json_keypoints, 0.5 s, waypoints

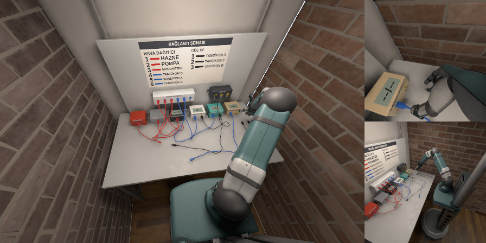R 617 -387 130, 60 27 -75, -8 -92 -39, 41, tips 16 9 124, 15 85 125, 6 44 74. Base. Head -7 50. Camera 16 164 811, 64 -8 -77, -12 -99 0
{"arm": {"points": [544.5, -419.7, 219.9, 619.0, -359.4, 141.5, 614.1, -415.1, 117.6], "thumb": [15.6, 8.6, 124.1], "index": [15.1, 85.0, 125.0], "middle": [6.1, 43.7, 74.0]}, "base": [0.0, 0.0, 0.000], "head": [-0.119, 0.874]}

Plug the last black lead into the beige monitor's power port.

{"arm": {"points": [455.7, -437.2, 209.9, 532.9, -399.1, 121.0, 534.9, -459.7, 117.5], "thumb": [15.5, 8.7, 124.1], "index": [14.9, 85.5, 125.0], "middle": [6.1, 43.7, 73.8]}, "base": [-0.1, 0.0, -0.001]}
